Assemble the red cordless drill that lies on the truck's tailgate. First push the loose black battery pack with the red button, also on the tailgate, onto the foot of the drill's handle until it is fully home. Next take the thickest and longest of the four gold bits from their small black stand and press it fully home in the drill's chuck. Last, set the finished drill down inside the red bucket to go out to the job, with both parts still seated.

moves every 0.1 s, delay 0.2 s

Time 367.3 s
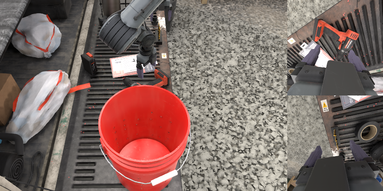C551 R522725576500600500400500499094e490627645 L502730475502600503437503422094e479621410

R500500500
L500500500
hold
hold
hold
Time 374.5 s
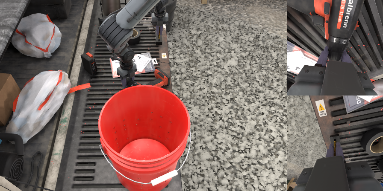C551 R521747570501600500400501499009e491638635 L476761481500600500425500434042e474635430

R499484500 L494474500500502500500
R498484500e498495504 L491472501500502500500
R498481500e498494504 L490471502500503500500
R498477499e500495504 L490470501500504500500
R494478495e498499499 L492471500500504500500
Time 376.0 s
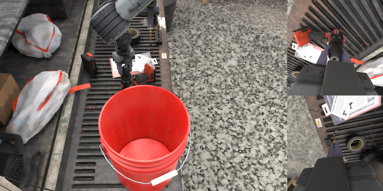C551 R506723558501600500400501499004e482637627 L475727470500600500416500446042e473613411

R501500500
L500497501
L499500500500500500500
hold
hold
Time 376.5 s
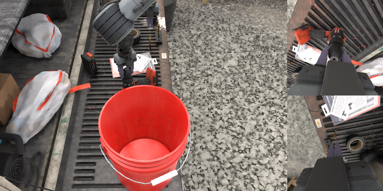C551 R506723558501600500400501499004e481637627 L476726466499600499415499447042e477610406

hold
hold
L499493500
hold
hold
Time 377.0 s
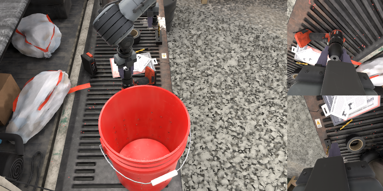C551 R506723558501600500400501499000e481637627 L476727465499600499415498447042e477611406

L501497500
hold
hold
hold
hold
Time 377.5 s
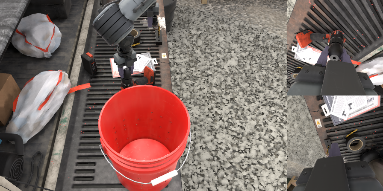C551 R506723558501600500400501499000e481637627 L476726465498600499416498446042e477611406

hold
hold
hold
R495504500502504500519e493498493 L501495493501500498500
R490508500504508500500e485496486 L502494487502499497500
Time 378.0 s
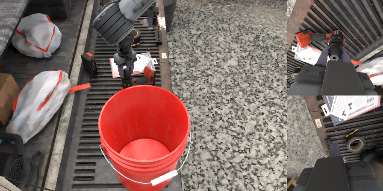C551 R506723558501600500400501499000e481637627 L476726465498600499416498446042e477611406

R485512499505512500500e482495480 L500496484
R482514501507515499500e482495478 L499499487
R480515502508516498500e483495477 L498501492
R480515501508516498500e484495477 L498501493e507503495
R480515501507516498500e486495478 L499500495
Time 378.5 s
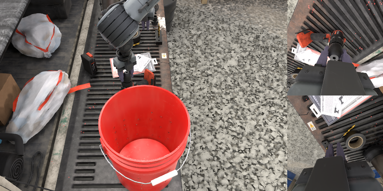C551 R500728558502600508401501516014e474635619 L476726460500600500416500446043e481608401

R481515501507516498500e488495479
R481515500507516497500e493499481
R481516500507516496500e497504484
R482516501507516496500e496502483
R482515500506517496500e494499480
